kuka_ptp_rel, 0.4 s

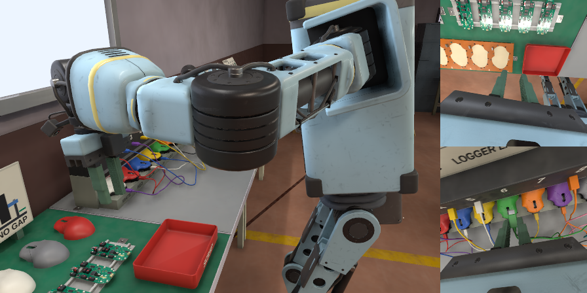R joints 54 30 -32 85 35 -88 25, 598 -297 170, 41 -1 -91, -2 -100 0, 16. L joints 81 70 -69 99 87 -102 18, 406 443 247, -14 2 -99, -17 -99 0, 28. Torso joints 508. Base. Camera 80 890 526, 24 -91 -35, -97 -25 -1

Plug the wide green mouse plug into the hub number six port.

R: PTP_REL {A1 2.13, A2 -2.32, A3 -0.86, A4 -6.23, A5 -0.68, A6 2.97, A7 -2.48}
R: GRIP(0.4)
L: PTP_REL {A1 -0.02, A2 0.03, A3 0.00, A4 -0.03, A5 0.01, A6 0.03, A7 -0.06}
